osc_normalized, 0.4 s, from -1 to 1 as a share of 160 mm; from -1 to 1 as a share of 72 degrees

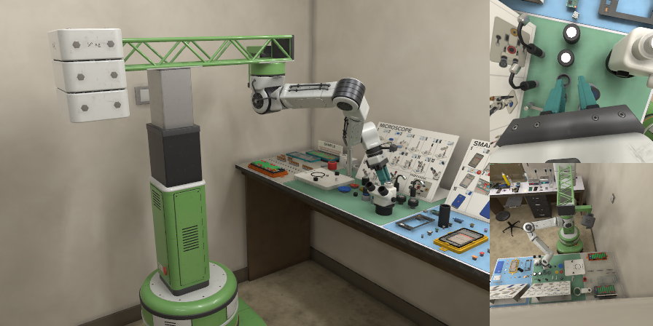R 714 -303 86, 17 -38 -91, -91 -41 0, 28. Base. Camera -643 -1448 671, 49 83 -28, 86 -51 -3

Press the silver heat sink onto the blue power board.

[0.153, -0.661, 0.005, -0.042, -0.025, 0.060, 0.41, 0.000, 0.000, 0.000]
